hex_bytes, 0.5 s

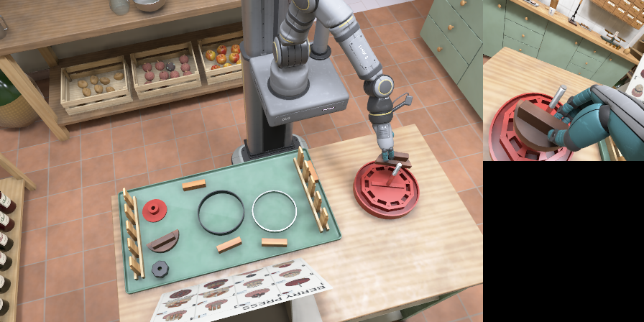R 387 981 606, 30 95 -3, -15 2 -99, 11, tips 13 26 104, 19 50 106, 5 50 105. Base. Camera 1128, -5 85 52, 100 5 0

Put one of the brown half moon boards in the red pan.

7678DB9F57FF80C800FFF800800800800800800800800800800800800
